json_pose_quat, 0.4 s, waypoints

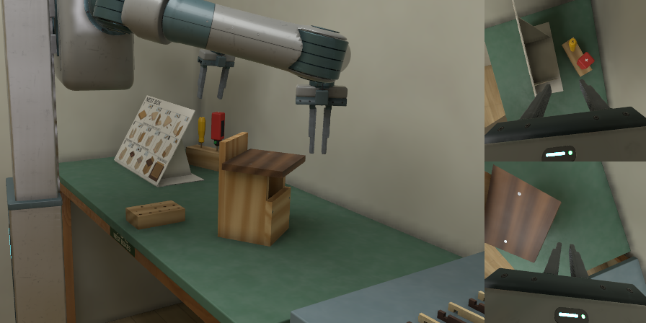R 585 -215 264, 0 0 -100, 89 -46 0, 20. L 544 525 306, -10 20 -97, 99 12 -7, 73. Base. Camera -179 -1509 599, 38 89 -25, 92 -38 3
{"right": {"position": [0.585, -0.215, 0.264], "rotation": [0.002, 0.853, 0.522, -0.001], "gripper": 0.020}, "left": {"position": [0.544, 0.525, 0.306], "rotation": [0.104, -0.662, -0.741, -0.044], "gripper": 0.073}, "base": [0.000, 0.000, 0.000]}

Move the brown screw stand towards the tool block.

{"right": {"rotation": [0.001, 0.853, 0.522, -0.001]}, "left": {"position": [0.464, 0.415, 0.297], "rotation": [0.083, -0.783, -0.616, -0.015], "gripper": 0.080}}
